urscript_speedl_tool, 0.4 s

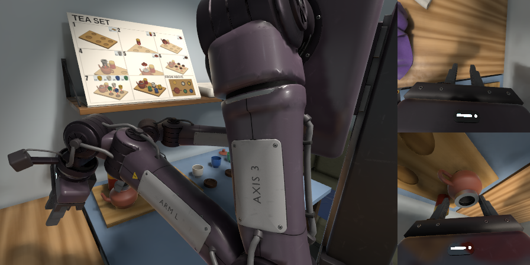R -237 403 660, -43 90 5, -12 0 -99, 72. L -290 312 382, -51 86 7, -50 -36 79, 30. Base. Camera 502, 1 31 95, 100 -5 0

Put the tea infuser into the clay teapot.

speedl(in_tool([-0.006, 0.001, -0.031, 0.00, 0.00, 0.00]), a=5) # right
rq_move(89) # right
speedl(in_tool([0.000, 0.000, 0.000, 0.00, 0.00, 0.00]), a=5) # left
rq_move(187) # left
set_base([0.000, 0.000, 0.000])
